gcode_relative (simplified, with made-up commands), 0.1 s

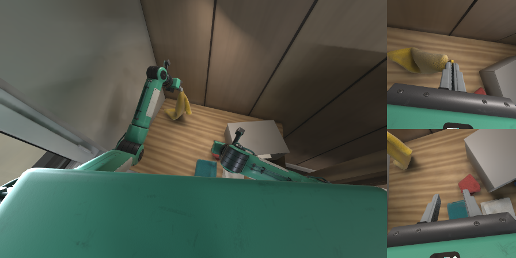R 399 -118 1127, 61 2 -79, -17 -97 -15, 45. L 737 115 1162, 45 -40 -80, -38 -89 24, 2. Base. Head 3 58. Camera 125 3 1702, 53 3 -85, 5 -100 0

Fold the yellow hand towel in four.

T2 G91 G1 X-8.9 Y-4.5 Z13.6 A-2.8 B0.3 C1.3 S0.0
